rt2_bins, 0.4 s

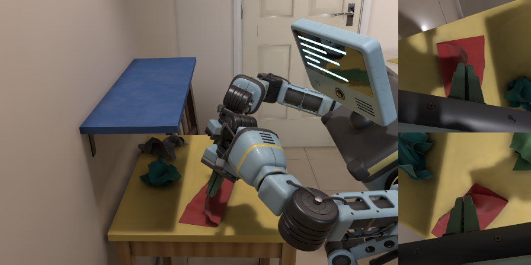R 608 -83 97, 37 1 -93, -80 -50 -32, 2. L 610 116 96, 37 1 -93, 80 -50 31, 2. Base. Camera 563 1013 715, 7 -90 -44, -100 -6 -5

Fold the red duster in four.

0 131 128 178 117 84 146 249 131 128 178 140 84 108 248 128 128 128
